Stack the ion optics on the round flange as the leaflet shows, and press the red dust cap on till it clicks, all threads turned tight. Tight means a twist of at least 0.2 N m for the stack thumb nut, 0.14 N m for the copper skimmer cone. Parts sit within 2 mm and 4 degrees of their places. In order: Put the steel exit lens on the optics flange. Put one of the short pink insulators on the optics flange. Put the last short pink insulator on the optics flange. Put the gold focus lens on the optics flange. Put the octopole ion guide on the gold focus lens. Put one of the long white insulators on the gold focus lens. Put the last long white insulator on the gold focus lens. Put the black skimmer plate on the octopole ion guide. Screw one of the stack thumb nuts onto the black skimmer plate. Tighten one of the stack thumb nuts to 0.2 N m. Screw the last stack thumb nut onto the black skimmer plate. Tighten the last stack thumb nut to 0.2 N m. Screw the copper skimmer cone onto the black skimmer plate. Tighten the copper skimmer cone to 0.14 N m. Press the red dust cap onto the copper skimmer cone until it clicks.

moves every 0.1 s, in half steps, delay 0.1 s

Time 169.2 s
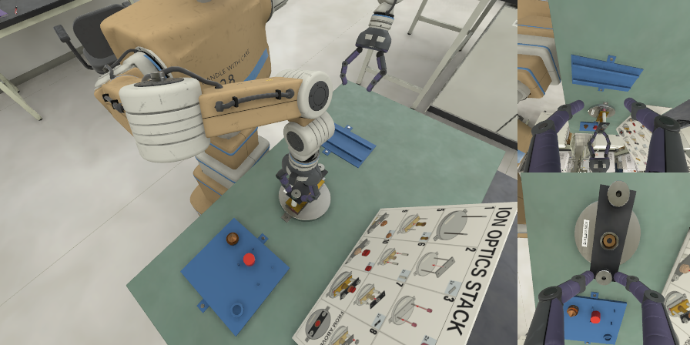C558 R518637320500600500586500449029t500477646i500523647e469551304 L572623407477586455589500455060t500539646i500462646e571558492

R498498500500392500500t500505500i500494500
R498498500500428500500t500505500
Rt500505500i500494500
Rt500502499i500495498
Rt500513495i500480491
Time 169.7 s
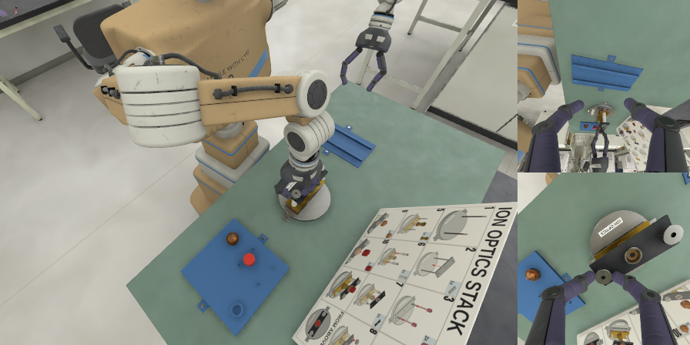C558 R518637320499600500598501520022t500480646i500519647e469548306 L572623407477586455589500455060t500539646i500462646e571558492

Rt500524489i500466482
R496496499500504498500t500528486i500462477
R496496501500526498500t500529485i500461476e500498500
R496496501500548500500t500528486i500461477
R496496501500558500500t500527486
R496496501500562500500i500461477
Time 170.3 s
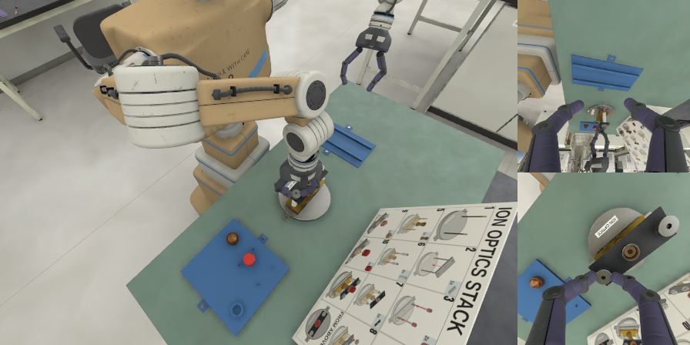C558 R518637320500600500600500502018t500482645i500517646e468548306 L572623407477586455589500455060t500539646i500462646e571558492

R497496505500560500500
R497496505500556500500
R495496503500552500500t500526487i500462478
R496496501500546500500
R496498501500530498500
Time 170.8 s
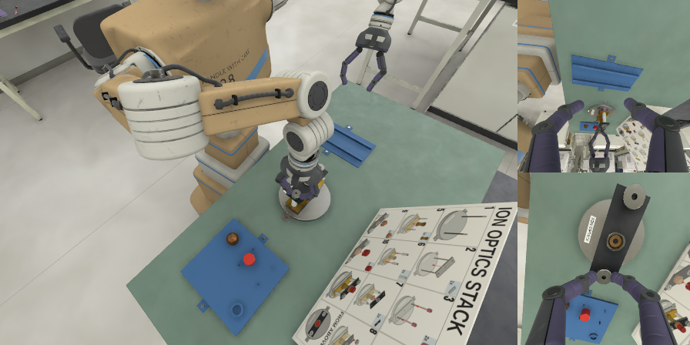C558 R518637320500600500588500453018t500483645i500517646e469551304 L572623407477586455589500455060t500539646i500462646e571558492

Re502498502
hold
hold
Rt500519491i500470485
R496496499t500507498i500489497
Rt500499500i500501500
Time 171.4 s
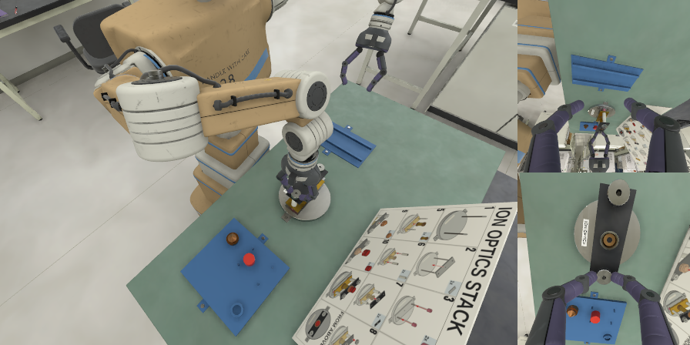C558 R518637320500600500581500442018t500482645i500517646e468551304 L572623407477586455589500455060t500539646i500462646e571558492

Rt500497500i500503500
Rt500495500i500504500
Rt500494500i500505499
hold
Ri500502500
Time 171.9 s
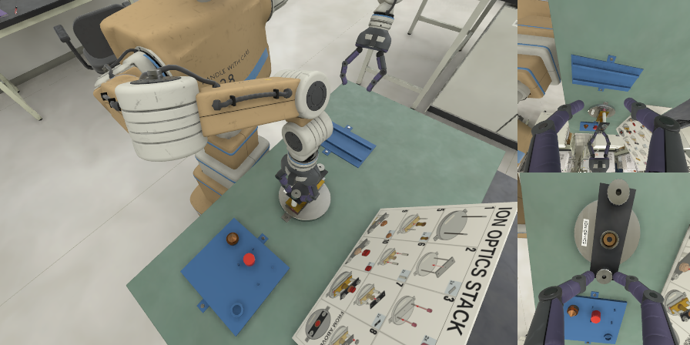C558 R518637320500600500581500441029t500477645i500523647e468551304 L572623407477586455589500455060t500539646i500462646e571558492

R498496502
R496486501
R493474496500494500500t500495500i500505500
R480472488500466500500t500495501
R464476478500438500500
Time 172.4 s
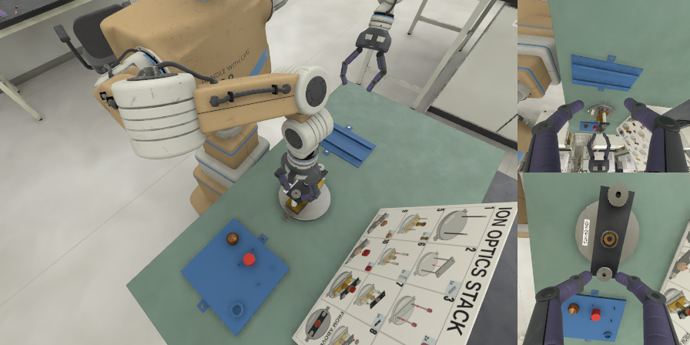C558 R518635320500600500582500443036t500473645i500526647e467549304 L572623407477586455589500455060t500539646i500462646e571558492

R455484470500418500500
R451494469500406502500e458480485
R449504472500402502500
R450508475500402502500
R452512477500402502500
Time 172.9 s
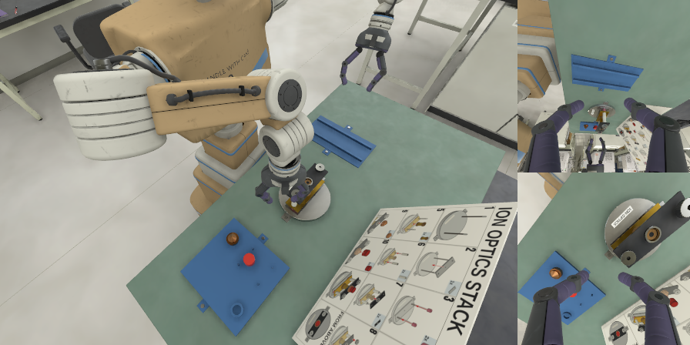C558 R507632313500600500599500513043t500469646i500530647e456544299 L571623407477586455589500455060t500539646i500462646e571558492

R454516478500402500500
R453522480500400500500e467502485
R453526482500404502500e472516480
R451528481500404502500
R449532479500402500500
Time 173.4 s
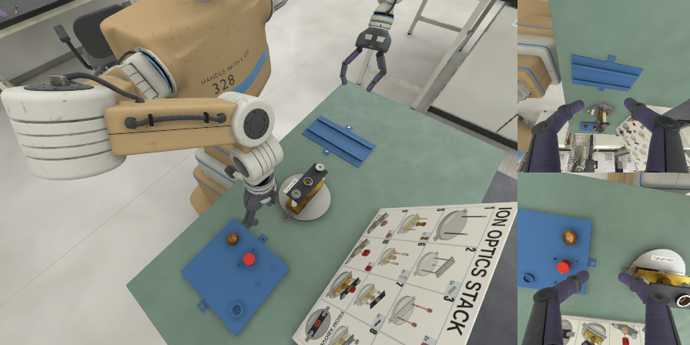C558 R495638307500600500551500586043t500469646i500530647e446546294 L571623407477586455589500455060t500539646i500462646e571558492

R447534478500402500500e461532473
R443536478500404500500e459540473
R442538475498416502500
R442538475498432502500e454544476
R453528480500460500500e461538483
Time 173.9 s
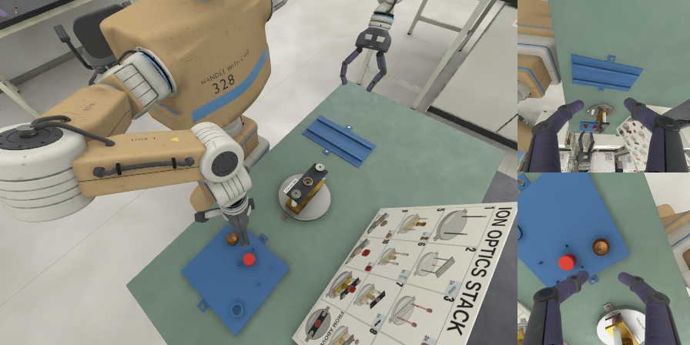C558 R481648301500600500468500595043t500469646i500530647e434554287 L571623407477586455589500455060t500539646i500462646e571558492

R468518487500482500500
R485506495
hold
hold
hold
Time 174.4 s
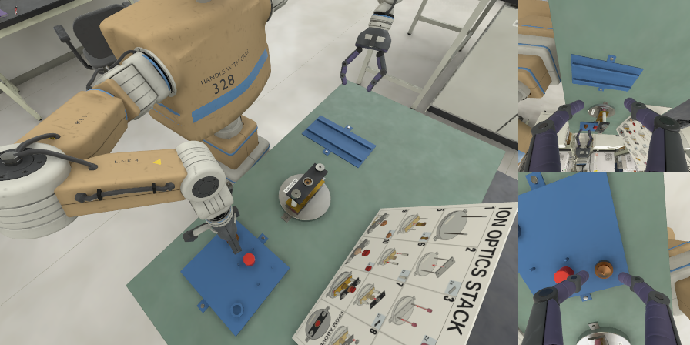C558 R474652297500600500451500587043t500469646i500530647e427560284 L571623407477586455589500455060t500539646i500462646e571558492

hold
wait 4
R500506502
R502514502
R500522502
R500526502t500506500i500494500
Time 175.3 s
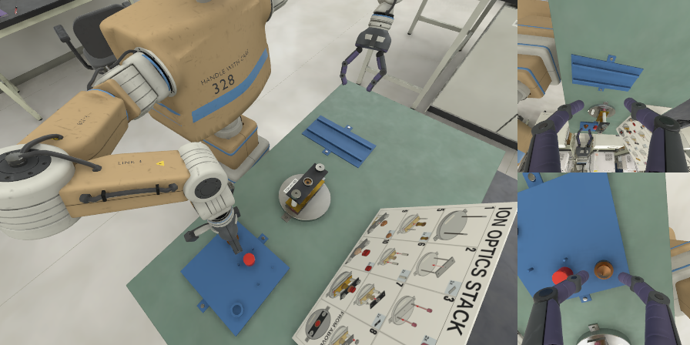C558 R474654298500600500451500587043t500469646i500530647e428560284 L571623407477586455589500455060t500539646i500462646e571558492

R500524502i500490500
R498516502t500506500i500495500
R498506502t500506500i500495500
Rt500504499i500495499
Rt500508497i500487496
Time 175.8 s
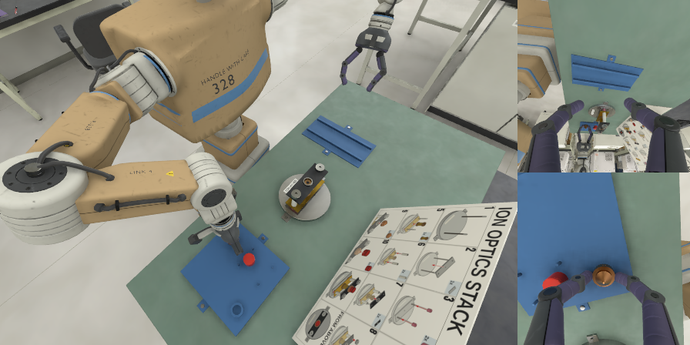C558 R475659298500600500451500587031t500476647i500524647e430563283 L571623407477586455589500455060t500539646i500462646e571558492

Rt500513495i500481493
R498498502500498500500i500481493
R500486502t500514495i500480493
R505472505500490500500
R523460517500462500500
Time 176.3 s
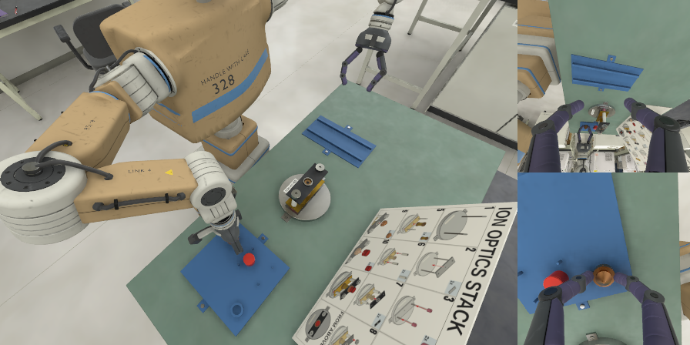C558 R475658298500600500450500586028t500477646i500522646e430563283 L571623406477586455589500455060t500539646i500462646e571558492

R538456531500432500500t500513496
R551454540500412500500
R554456544500402500500
R551456546500398500500
R551456548500396500500
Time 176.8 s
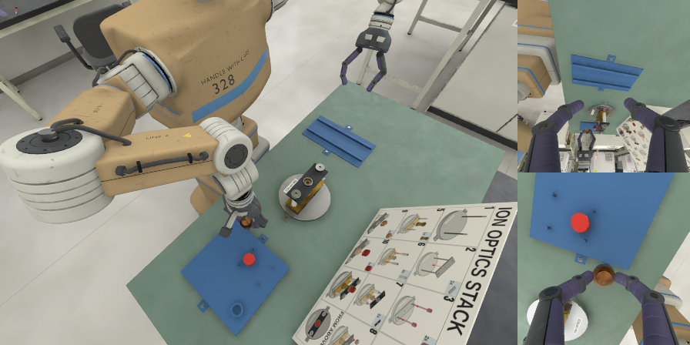C558 R486647307500600500405500533028t500477646i500522646e440555287 L571623407477587455589500455060t500539646i500462646e571558492

R549458546500398500500e552464534
R546462545502398500500e547464537
R544464542502398500500
R544466540500398500500
R545470536500398498500
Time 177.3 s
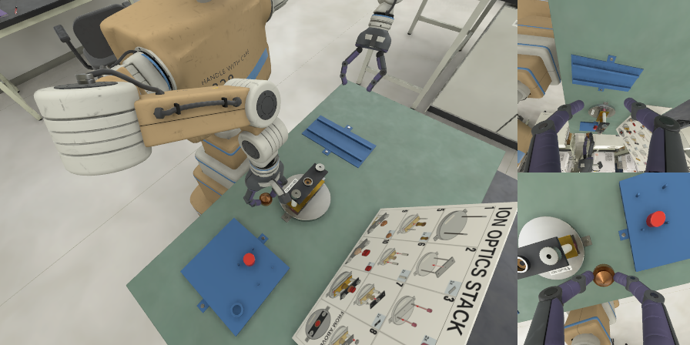C558 R499637318499600500418499443028t500477646i500522646e453546297 L571623407477586455589500455060t500539646i500462646e571558492

R546474533502396498500
R545480528502398500500e538480541
R545484526500398500500e539480545
R545492518500406498500e538490541
R548498515500416498500
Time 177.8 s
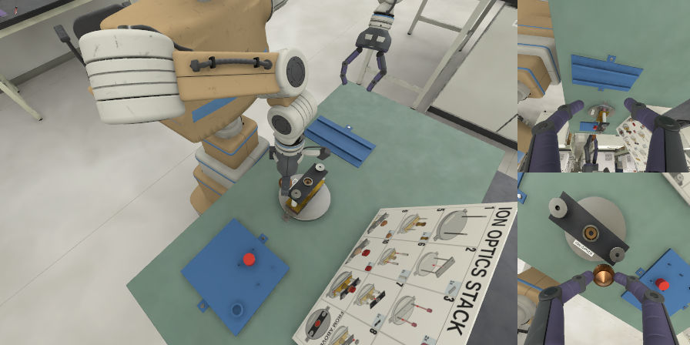C558 R512632327499600500499500400028t500477646i500522646e463540308 L572623407477586455589500455060t500539646i500462646e571558492

R541502507500444498500
R530504504500470500500
R514502501
hold
hold
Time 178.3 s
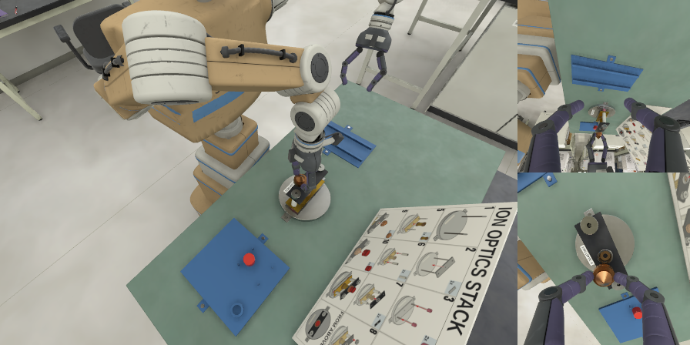C558 R521633328499600500534500406028t500477646i500522646e471540315 L572623407477586455589500455060t500539646i500462646e571558492

R496498499500500498500
hold
R498498502
R502498502500496500500
R503498503500490498500
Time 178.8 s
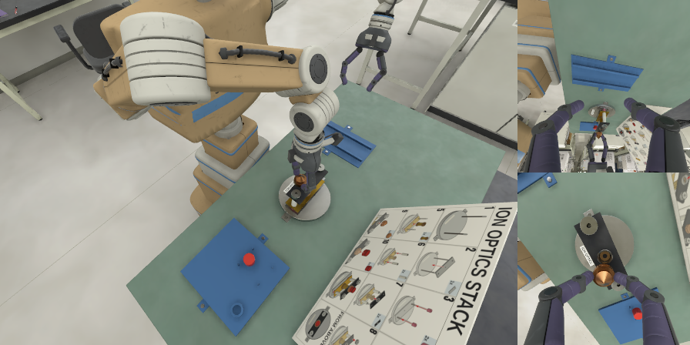C558 R521633328500600500534500406028t500477646i500522646e471541314 L572623407477586455589500455060t500539646i500462646e571558492

R509500504500480498500
R515500505501474496500
R517500506501472496500
R517500506501472496500
R513504505500478498500
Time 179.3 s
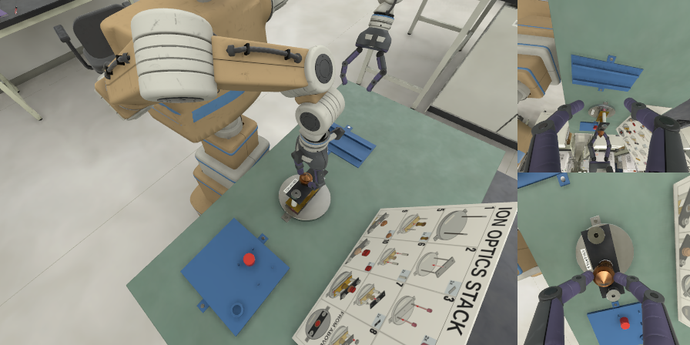C558 R526634330502600501553500415028t500477646i500522646e473541316 L572623407477586455589500455060t500539646i500462646e571558492

R505508503500486498500
R502508502
R498508500
hold
R496500499
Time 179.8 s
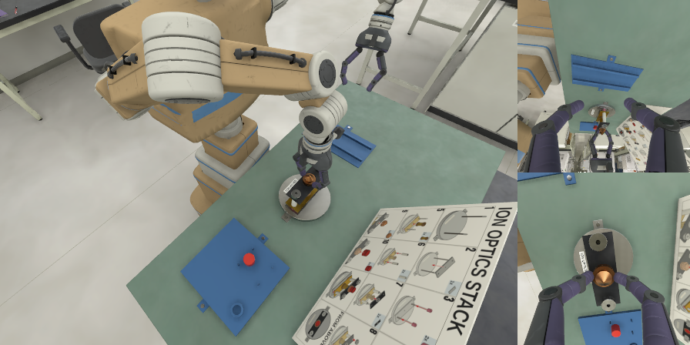C558 R527636330503600501560499420028t500477646i500522646e475542317 L572623407477586455589500455060t500539646i500462646e571558492

hold
hold
R500498502500548500500
R500498502500598500500
R498498502500620498500
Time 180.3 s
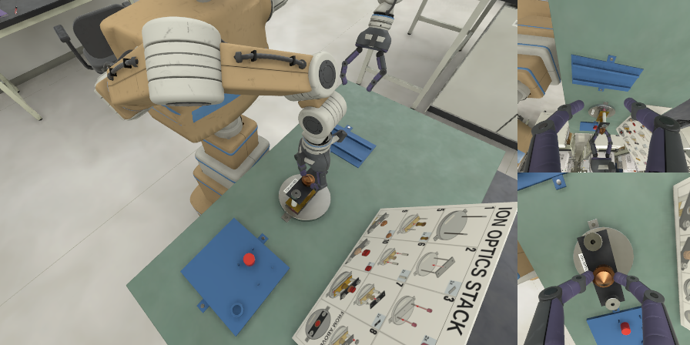C558 R527637330502600501540500408028t500477646i500522646e475543317 L571623407477586455589500455060t500539646i500462646e571558492

R498498502500624498500
R500498502500626498500
R498498502500624500500
R498498500500624500500
R498498500500622498500e511508506
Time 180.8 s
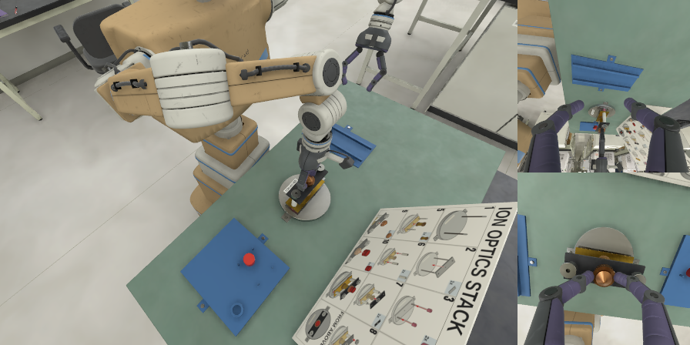C558 R527637330502600498435500424028t500478646i500522646e476549314 L572623407477586455589500455060t500539646i500462646e571558492

R498496500500624498500e508498512
R498496502500622500500e510500512
R498498502500622500500e510502512
R498498500500620500500e508502510
R496496499500622500500e507502508
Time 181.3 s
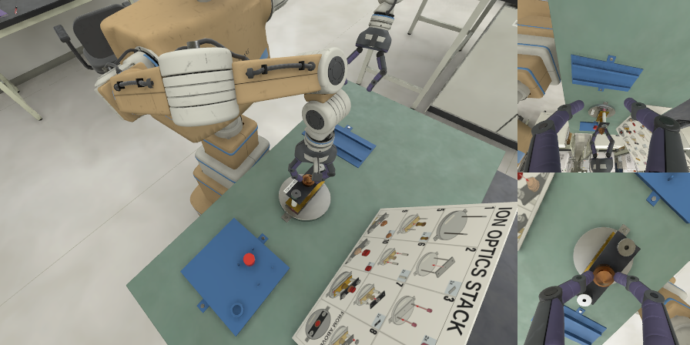C558 R527637330499600497404500526028t500477646i500522646e478549316 L572623407477586455589500455060t500539646i500462646e571558492

R496498501500620500500e505500507
R496498501500622500500
R496496501500622500500e504506501
R496496501500624500500e502502500
R496496501500620500500e502504498
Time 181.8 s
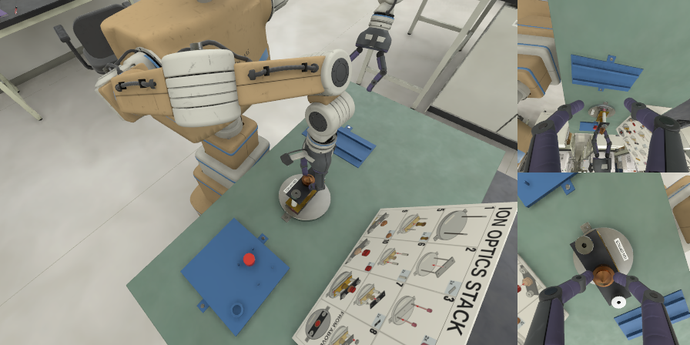C558 R527637330497600500482500598028t500477646i500522646e479550316 L572623407477586455589500455060t500539646i500462646e571558492

R496498501500620500500e500504498
R496498501500620500500e499504496
R496496501500620500500e497504493
R498496502500622498500e497504493
R498496502500620498500e498506491
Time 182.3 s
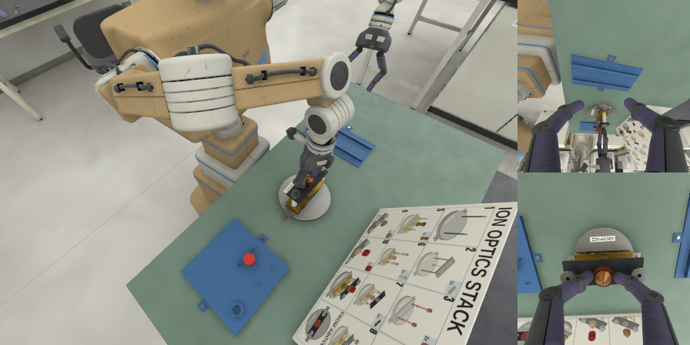C558 R527637330498600502580500559028t500477646i500521646e478550314 L572623407477586455589500455060t500539646i500462646e571558492

R498496502500620498500t500511496i500486495e497504493
R498498502500620500500t500504499i500495499
R498496502502606500500t500499500i500501500e500512492
R498498502500522498500t500497500i500503500
R498500502500432500500t500495500i500504500
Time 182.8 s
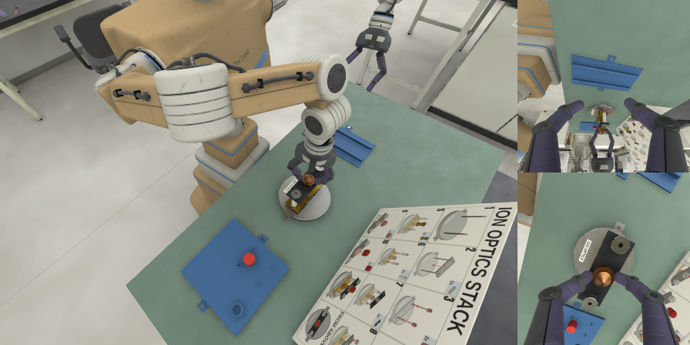C558 R527637330501600503594500465031t500475646i500523647e477552312 L572623407477586455589500455060t500539646i500462646e571558492

R496500499500386500500
R496498499500380500500t500498500i500503500e505480524
R496498499500380500500
R496500499500376500500
R498500500500378500500e508480528
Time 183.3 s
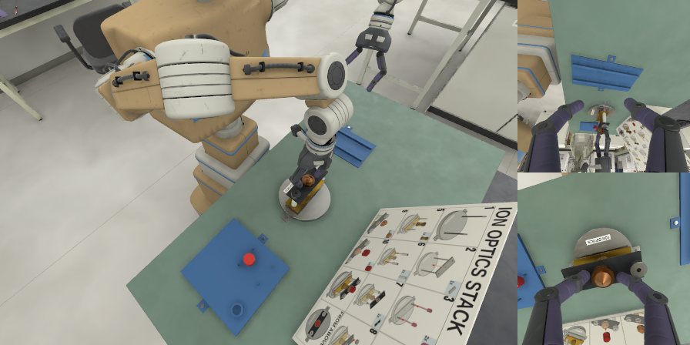C558 R527637330498600502579500562040t500471646i500527647e477548316 L572623407477586455589500455060t500539646i500462646e571558492

R498498500500378502500
R496498501500380502500e507490522
R496498501500378500500e506498511
R496498499500378500500e505502507
R496498499500380502500e506500510
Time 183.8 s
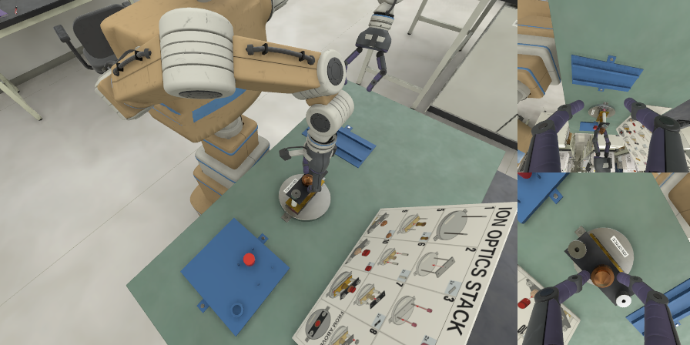C558 R527637330497600499478501598040t500471646i500527646e478543321 L572623407477586455589500455060t500539646i500462646e571558492

R498498500500378502500e505500507
R498496500500376502500
R496498501502378502500e501498504
R496498501502378502500e501504496
R496498499500378502500e499504494
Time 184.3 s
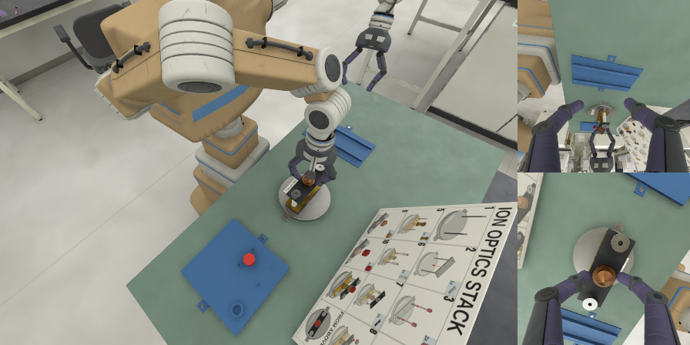C558 R527637330498600496403499523040t500471646i500527646e478542323 L572623407477586455589500455060t500539646i500462646e571558492

R496498499500378502500
R496498499502378502500e499502496
R496498499502380502500
R496498499502380502500e497502493
R498496502502376502500e500506492
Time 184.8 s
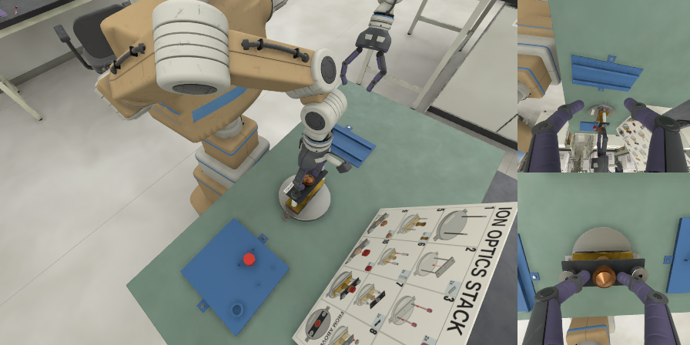C558 R527638330501600496437497422040t500471646i500527646e477541321 L572623407477586455589500455060t500539646i500462646e571558492

R498498500502378502500e500508492
R498498500502380502500t500506500i500495500e500504498
R496498499501378504500
R496496499502394502500t500506500i500495500
R498496500502480500500t500502499i500498499
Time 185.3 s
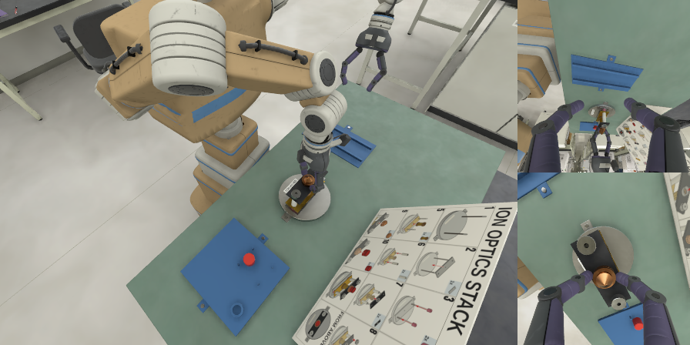C558 R527638330501600498542498409032t500476646i500525647e476541321 L572623407477586455589500455060t500539646i500462646e571558492

R496498499500568500500t500506498i500492498
R496498499500612500500t500511496i500484495
R496498499500622500500t500513495i500481493
R496498499500624500500t500512496
R496498501500622500500t500513496i500480493
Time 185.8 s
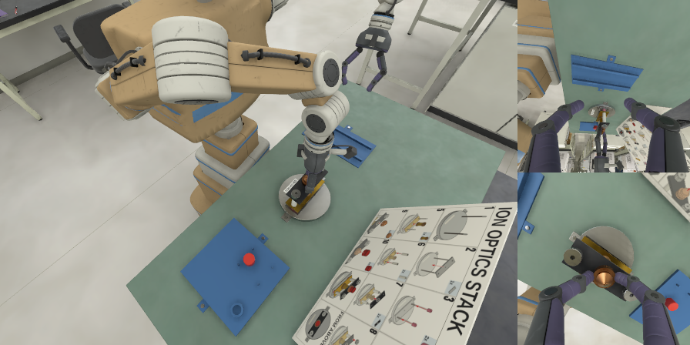C558 R527637330500600499475499403028t500478645i500523646e477544319 L572623407477586455589500455060t500539646i500462646e571558492

R496498501500624500500i500481494
R496498501500622500500
R496498501500620500500
R496498501500620502500e508514500
R495498503500620502500e505506503
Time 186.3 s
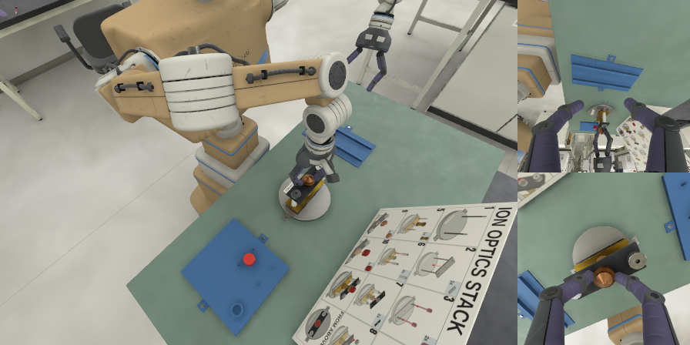C558 R527637330499600500402499481028t500478646i500523646e478550315 L572623407477586455589500455060t500539646i500462646e571558492

R497498503500622500500e503502503
R497498503500620500500e502502500
R497498503500620500500e502504500
R497498503500620500500e502502500
R498498502500622500500e500504498
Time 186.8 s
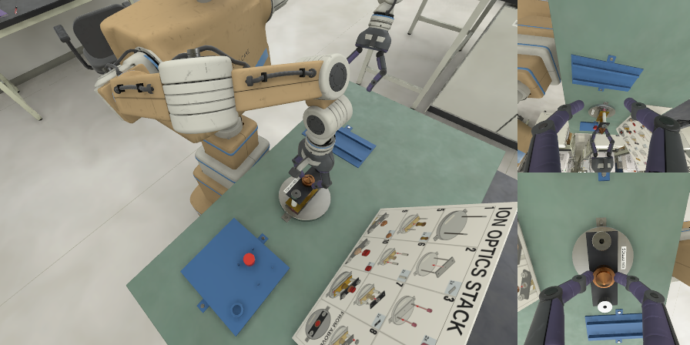C558 R527638330498600501441498581028t500478646i500522646e478551314 L571623407477586455589500455060t500539646i500462646e571558492

R498498502500620500500e502506498
R500498502500622500500e500502500
R500498502500622500500
R498496502500620500500e502502500
R498498502500622500500e500500500
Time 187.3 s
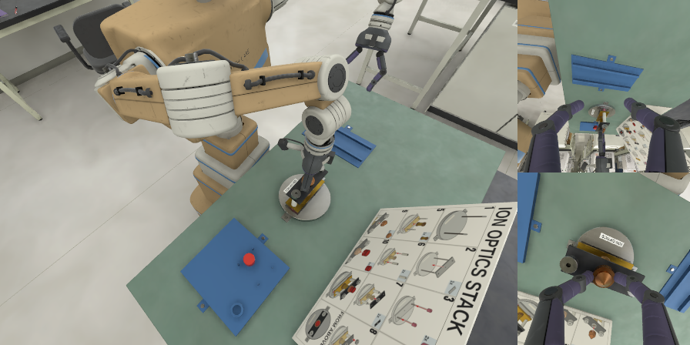C558 R527638330499600502546499589028t500477646i500522646e477552313 L571623407477586455589500455060t500539646i500462646e571558492

R500498502500624500500e502498502
R498496502500622500500e502498502
R498496500500620500500e503502503
R498498500498618500500e504506501
R498498500498612500500t500510497i500486496e504506501
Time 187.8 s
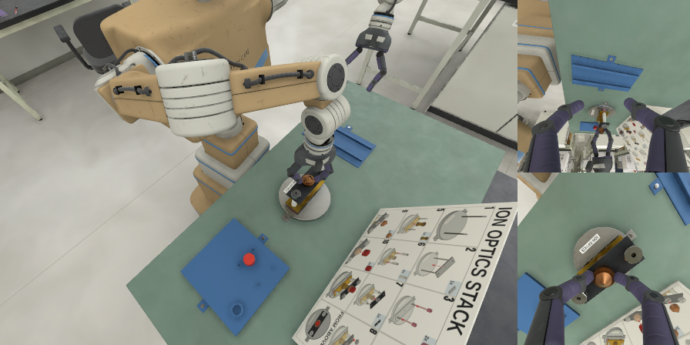C558 R527638330500600501600500497028t500477646i500522646e477551313 L572623407477586455589500455060t500539646i500462646e571558492

R498496500500574500500t500504499i500495499
R498496500500528500500t500499500i500501500
Rt500497500i500503500
R496498501t500496500i500505500
hold
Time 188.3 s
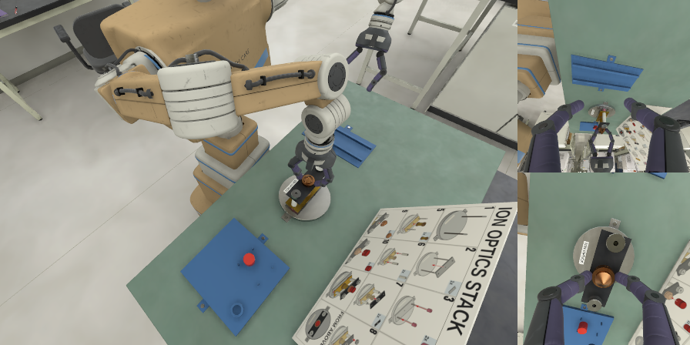C558 R527637330500600500589500454033t500474646i500524647e478552313 L572623407477586455589500455060t500539646i500462646e571558492

Ri500502500
Ri500501500
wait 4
R496498499
R494498499
hold
hold
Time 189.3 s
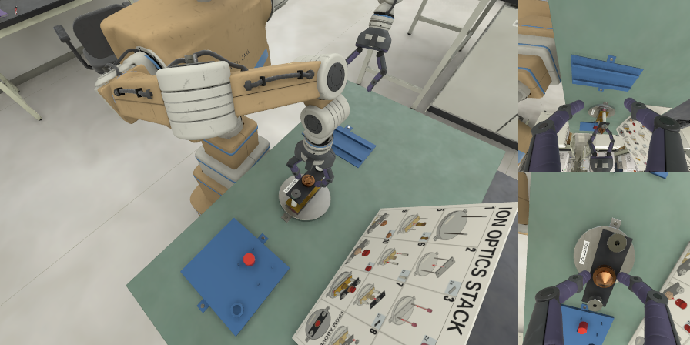C558 R527638330500600500589500455039t500472646i500528647e477552313 L572623407477586455589500455060t500539646i500462646e571558492

hold
R498498500500450500500
R498498500500400500500e501482515
R498496500500382500500
R496496501500376500500
R496498501502376500500e500480518
